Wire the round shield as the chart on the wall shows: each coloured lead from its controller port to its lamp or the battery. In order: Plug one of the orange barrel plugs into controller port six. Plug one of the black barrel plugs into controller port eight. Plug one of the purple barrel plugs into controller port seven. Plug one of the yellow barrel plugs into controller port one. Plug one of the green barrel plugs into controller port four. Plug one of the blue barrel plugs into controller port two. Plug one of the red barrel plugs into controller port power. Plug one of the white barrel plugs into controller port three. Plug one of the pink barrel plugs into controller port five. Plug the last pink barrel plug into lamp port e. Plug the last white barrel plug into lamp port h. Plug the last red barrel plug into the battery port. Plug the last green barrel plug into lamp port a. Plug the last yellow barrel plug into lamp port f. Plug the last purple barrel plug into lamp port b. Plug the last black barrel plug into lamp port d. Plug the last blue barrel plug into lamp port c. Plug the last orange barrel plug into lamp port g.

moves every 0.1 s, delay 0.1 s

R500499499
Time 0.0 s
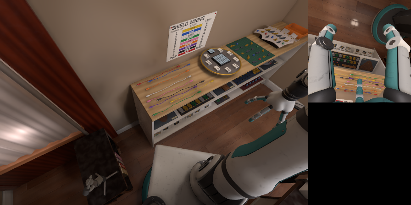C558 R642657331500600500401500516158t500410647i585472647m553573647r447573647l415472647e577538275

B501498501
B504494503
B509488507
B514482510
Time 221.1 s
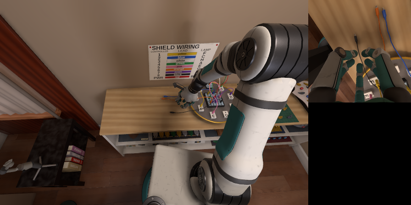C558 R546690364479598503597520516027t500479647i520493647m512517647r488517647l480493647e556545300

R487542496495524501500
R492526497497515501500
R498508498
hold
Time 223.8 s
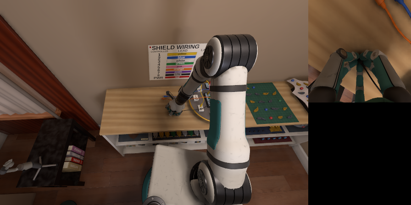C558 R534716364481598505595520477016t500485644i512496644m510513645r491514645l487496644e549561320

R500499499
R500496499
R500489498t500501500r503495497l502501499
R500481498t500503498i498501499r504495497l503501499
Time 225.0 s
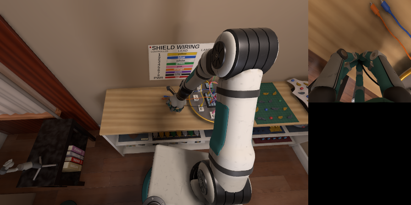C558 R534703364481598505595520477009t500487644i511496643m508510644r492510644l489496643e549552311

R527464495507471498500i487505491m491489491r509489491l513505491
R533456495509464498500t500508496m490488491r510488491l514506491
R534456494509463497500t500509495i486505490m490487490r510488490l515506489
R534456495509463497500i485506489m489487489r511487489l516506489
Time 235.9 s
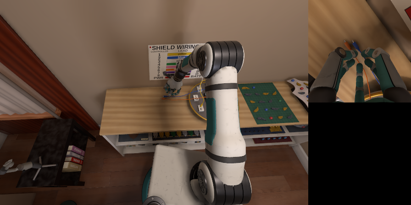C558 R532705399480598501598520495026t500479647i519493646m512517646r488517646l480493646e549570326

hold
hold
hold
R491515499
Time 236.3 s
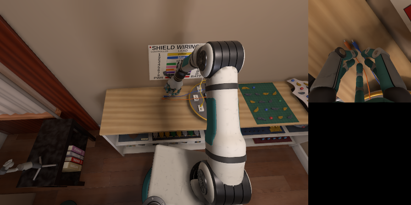C558 R532704399480598501598520495026t500479647i519493646m512517646r488517646l480493646e549570326

R483529499
R486529499
R495518500
R496508499
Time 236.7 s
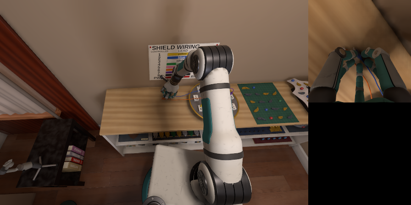C558 R527715398480598501598520495026t500479647i519493646m512517646r488517646l480493646e546576330

R494503499t500501500i499501500m499499500r501499500l501501500
R494503499r501499499
R496503499t500503499i495502498m497495498r503495498l505502498
R497501498t500503498i494502497m496495497r504495497l506502497
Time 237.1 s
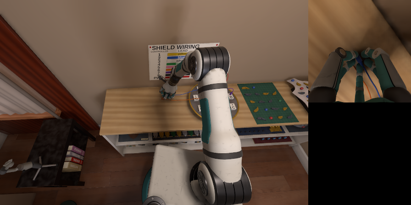C558 R524716399479598501598521495023t500481646i519494646m512516646r488516646l481494646e545578331

R498501498r503495498
hold
hold
Rt500501501
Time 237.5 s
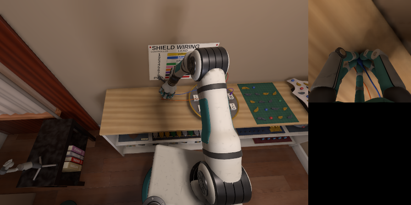C558 R524716399479598501598521495017t500483644i514496644m509513644r490514645l486496644e544578331

R500499498i499500500m498498499r502496498
R500497498
R500494499t500501500
R500487499t500503499i498501499m498497499r503495498l503501499
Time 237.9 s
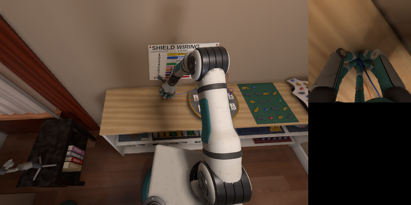C558 R523715399480598501598521495017t500483645i513496644m509512644r490513645l487496644e544578331

R501477499t500504498i497501498m498497498r504496497l504501498
R501467499t500504498i496502498m497496497r504496497l505501498
R501468498t500504498i495502498m496495497r504495497l505502498
R501482498t500504498i494502497m496495497r504495497l506502497
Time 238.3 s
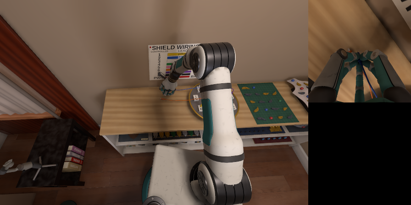C558 R523705399480598501598520495010t500486644i512496643m508510643r493510643l489496643e545572327

Rt500504498i493502496m496494496r504494496l507502496
R500499500t500505497i492503495m495493495r505493495l508503495
Ri491503495r506493495l509503495
Rt500506496i490503494m494492494r506492494l509504494
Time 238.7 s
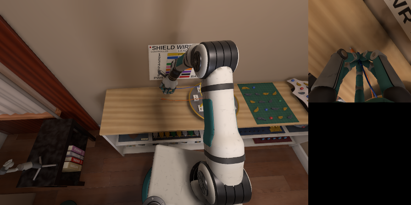C558 R523703399480598501598520495008t500487644i511496643m507509643r493509643l489496643e545569326

R502498499t500507496i489504493m493491494r507492494l510504493
R514485499503491500500i488504492m493491493r507491493l511504492
R530467499506481500500t500508496i487504491m492490492r508490492l513504492
R539456498507476499500t500508495i486505490m492489491r509489491l513504491
R539456498507474498500t500509495i485505490m491488491r509488491l514505491
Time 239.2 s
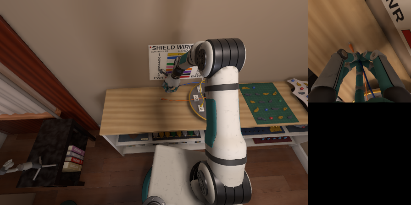C558 R530696399480598503598520509007t500488643i511496643m507509643r493509643l490497642e548565322

R538457498507474498500i484505489m491488490r510488490l515505489
R539457498506474498500t500510494i483506488m490487489r510487489l517505488
R540457498506474498500t500511493m489486488r511486488l517506487
R541458498507474498500t500512493i482506487l518506487
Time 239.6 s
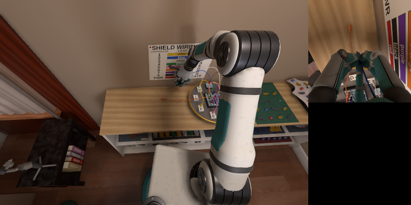C558 R546677399481598505587515547006t500488643i510496643m507509643r493508643l490497642e555555313

R544462496507474498500t500512492i481506486m488485487r512485486l519506486
R547466494506474497500t500513492i480507485m488484486r513484486l520506485
R549469494506474497500t500513491i479507484m487483485r513483485l521507484
R549469494507474497500t500514491i478507483m487483484r514483484l522507483
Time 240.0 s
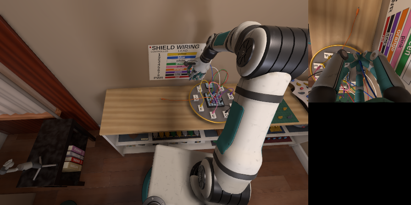C558 R565661397481598508562506578006t500489643i510497642m507509642r493508642l490497642e562549305

R550473492507474497500t500515490i477507482m486482483r514482483l523507482
R552478488507473496500t500517488i476508481m485480481r515480481l524508481
R553486484506473496500
R554493481506474496500t500518488i475508480m484479480r516479480l525508480
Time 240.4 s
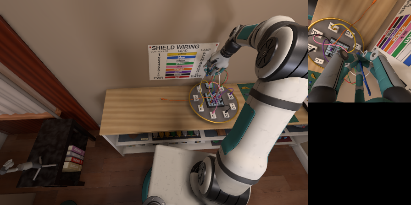C558 R586650394482598511527494596005t500489643i510497642m506508642r494508642l490497642e568546299

R553501478507473496500
R553505476507472495500
R550511475506470495500
R547518474506467495500
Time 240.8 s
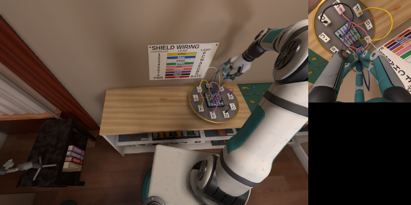C558 R609649386482597514486484598005t500489643i510497642m506508642r493508642l490497642e576546296

R546522473506465495500
R545523473506465494500
R539529476509469497500
R532538479512474503500
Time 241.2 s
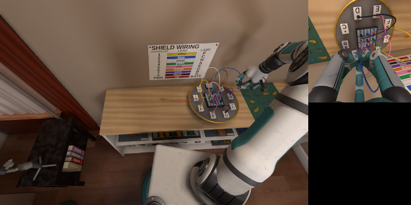C558 R630658375482597514440478577005t500489643i510497642m506508642r493508642l490497642e585549295

R519546487514484509500
R506550496515494514500
R498549499512499513500
R497544499508500508500
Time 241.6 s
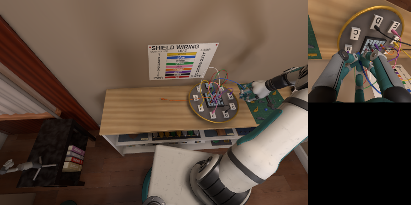C558 R638677370466590526427457553005t500489643i510497642m506508642r493508642l490497642e599559298

R498528500504500503500
hold
hold
R498498499
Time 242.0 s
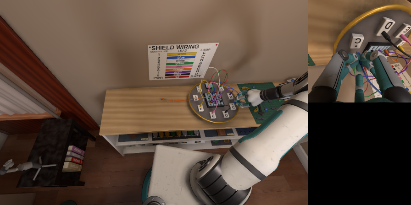C558 R637690370459585533430448549005t500489643i510497642m506508642r493508642l490497642e606568300

hold
hold
hold
R498499500
hold
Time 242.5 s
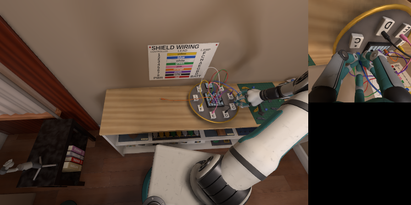C558 R637690370459585533430448549005t500489643i510497642m506508642r493508642l490497642e606567300

hold
hold
R499504498498500498500
R499510498496500496500
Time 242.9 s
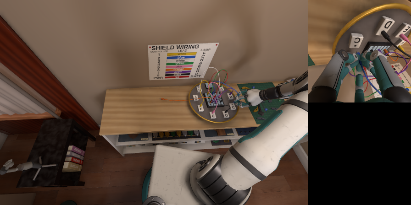C558 R637690370460586532430448550005t500489643i510497642m506508642r493508642l490497642e606567300

R499510499497500497500
R499508499
R499507499
R499507500
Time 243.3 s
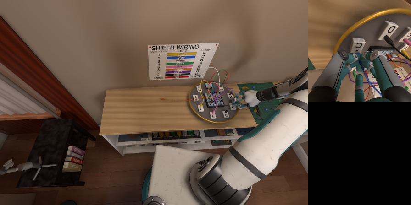C558 R637695370463588529428453551005t500489643i510497642m506508642r493508642l490497642e605568302

R498508500
R498509499
R498509499
R498509499
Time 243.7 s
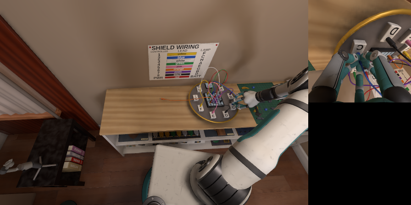C558 R637697370463588529428453551005t500489643i510497642m506509642r493508642l490497642e606570303

hold
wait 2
R499502499t500516489i477507482m486480482r515480482l523507482
R499500499t500506496i488503493m493490493r508490493l511503493
Rt500494502i504498502m502503502r498504502l496498502
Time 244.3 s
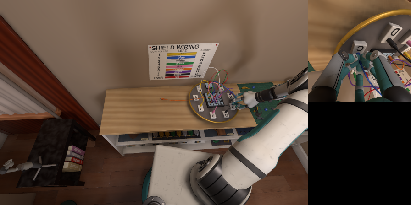C558 R637697370463588529428453551005t500489643i510497642m506509643r493508643l490497642e607570303

Rt500490504i510497504m506508504r494509504l490497504
Rt500489504i511496504m507509504r494510504l489496504
R499500499t500493502m506509503r494508503l491497503
Rt500498500i503499501m502503501r498503501l496499501
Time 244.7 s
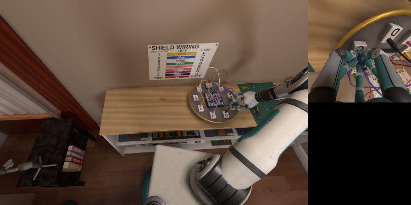C558 R637697370463588529428453551024t500480647i519494646m512516646r488516646l482494646e606570303

Rt500499500i501500500m501501500
R503497496t500498500i501500500m501500500r500501500l499500500
R509496492
R518495486t500497500i503499500m501502500r499502500l497499500
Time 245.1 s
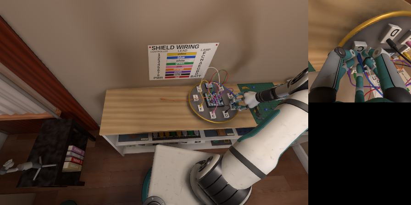C558 R638697369463588529428453551029t500477647i521493647m514518647r487518647l479493647e607570302

R525495481t500499500i502499500m500501500r499501500l498499500
R527495479t500498500i503499500m501502500r498502500l498499500
R524496481
R514498488i501500500
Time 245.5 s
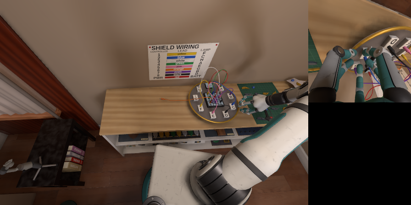C558 R648695361463588529429452551033t500475647i524492647m514520647r486520647l477492647e610571298

Rl499500500
hold
hold
R499474500498500497500
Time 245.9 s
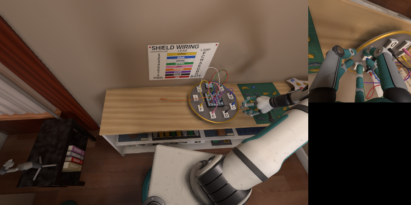C558 R651695360462588529429452551035t500474647i524492647m515520647r485521647l476492647e612572297

R499449500495500494500
R498438500494500492500
R497441499494500493500
R499441500494500493500
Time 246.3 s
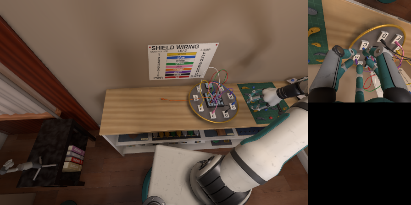C558 R651675360471593523425462554035t500474647i524492647m515520647r485521647l476492647e604561294

R497443500494501493500
R484452504493507496500
R469463508493514499500i499500500m499499500r501499500l501500500
R455480511493520501500t500501500
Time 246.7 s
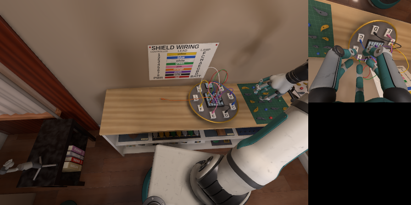C558 R646653361479597516427474563035t500474647i524492647m515520647r485521647l476492647e592550289

R447494512493525503500t500502500
R443501513493527504500i499500500l501500500
R444501513493528505500r501499500
R444500513493528505500l501500500
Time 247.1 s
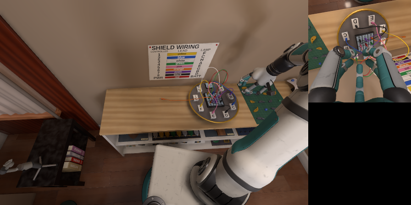C558 R624650367481597513456480588032t500476647i523492647m514520647r486520647l477492647e580543288

R444500513494527504500t500501500i498501500m499499500r501498500l502501500
R444500514494527504500
R444500513494528504500t500501500
R445501513493528504500t500501500
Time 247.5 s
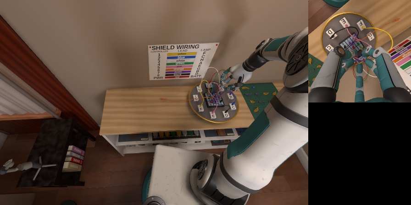C558 R600651373481597511497488599030t500477647i522493647m513519647r487518647l478493647e571540287

R445501513493528504500t500501500i499500500m499499500l501500500
R445500514494528504500
R445500513494527504500t500501500m499499500r501499500l501500500
R445503512493528503500
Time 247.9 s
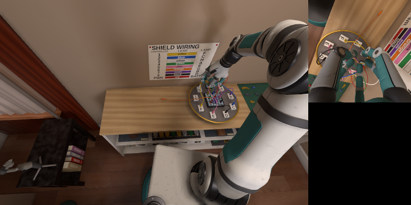C558 R575651379481598510538498593028t500478647i521493647m513518647r487518647l479493647e564539288

R447508512493529503500
R454522511494529503500
R462536509494529504500
R469545508493529504500
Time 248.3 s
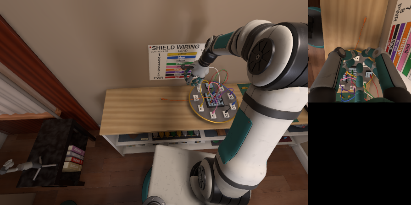C558 R554659384481598507573509568027t500479647i521493647m512518647r488517647l480493647e558541293

R472547507493528503500
R472548506494528502500
R472548506494528502500
R473548506494527502500
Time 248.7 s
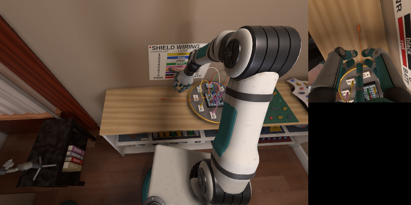C558 R541679387480598505594517531027t500479647i521493647m512518647r488517647l480493647e554549306

R473547506494527502500
R473546506494526502500
R476541505495524502500
R486524503498515501500
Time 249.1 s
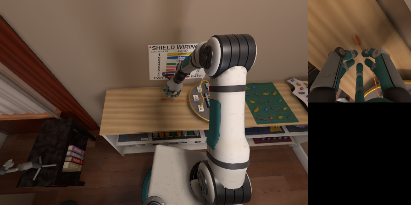C558 R528700391480598503597521491027t500479647i521493647m512518647r488517647l480493647e548561319

R496507500
hold
R502498499500500500500
R501499500
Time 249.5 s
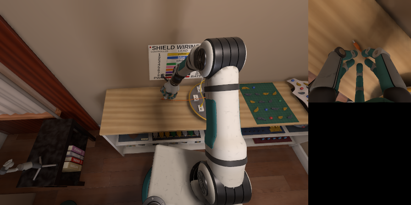C558 R526704391480598504596521482027t500479647i521493647m512518647r488517647l480493647e546565323

hold
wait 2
R502498499
hold
R502499498
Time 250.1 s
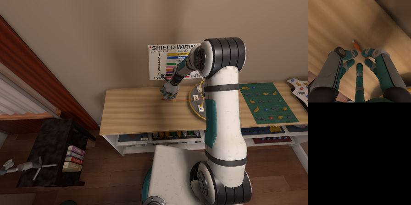C558 R526704391480598504596521482027t500479647i521493647m512518647r488517647l480493647e546565323

hold
hold
hold
R492515502500499500500
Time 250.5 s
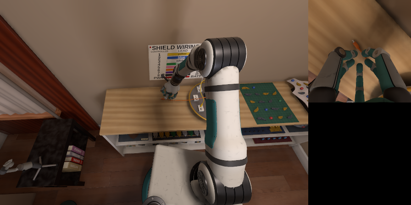C558 R526704391480598504596521482027t500479647i521493647m512518647r488517647l480493647e546565322

R484529503
R487530501500499500500
R495519500
R496508500
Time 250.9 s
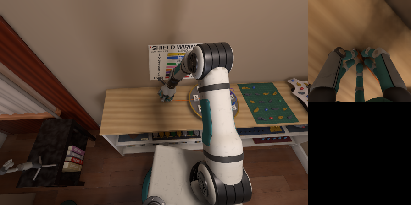C558 R522715392480598503596520483027t500479647i521493647m512518647r488517647l480493647e543572327

R493501500t500502500i498501500m499498500r502498500l502501500
R493501499i497501499m498497499r502497499l502501499
R496501499t500502499i494502497m496494497r504494497l506502497
R498501499t500502499i494502497m496494497r504494497l507502497
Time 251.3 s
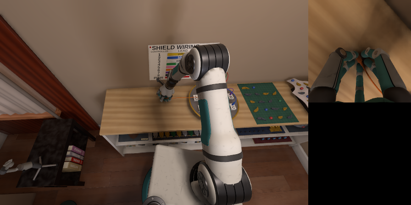C558 R519716393480598504596521483021t500482645i519494646m511516647r489515647l481494646e542574328

R498501499m497495497r503495497
R498500498i497501499
R499500498m499498499r502497498
hold
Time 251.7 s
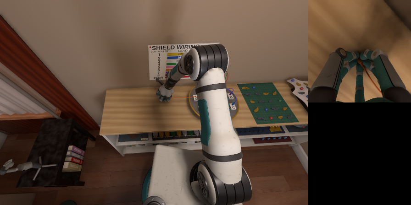C558 R518716393480598504596521483016t500484644i514495644m509512645r491513645l487496644e541574328

hold
R501498498
R501495498t500501500m498498498r502496498l501500499
R501488498t500502499i498501499m497497498l502501499
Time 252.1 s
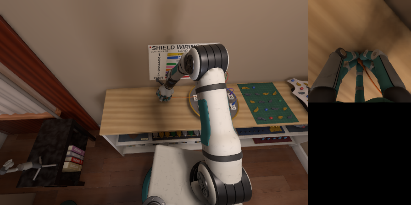C558 R518715393480598504596521483016t500483645i513496644m509512645r491513645l487496644e541574328

R501480499t500503499
R501471499t500503499i497501499m497496498r503496498l503501499
R501467499t500503499i496501498m497496498r504496497l504502498
R500477499t500503498i495502497m496495497r505495496l505502497
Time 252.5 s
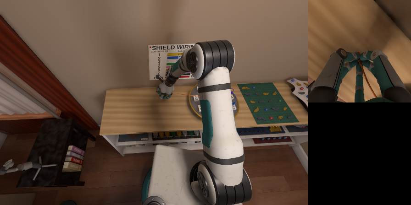C558 R518706393480598504596521483010t500486644i512496643m507510643r492510644l488496643e542569325

Rt500504498i493503496m496494496r505494496l506502496
R501499499t500505498i493503496m495494496r505493496l507503496
R501499499i492503495m495493495r505493495l508503495
Rt500506498i490503495m494493495r506492495l509503495
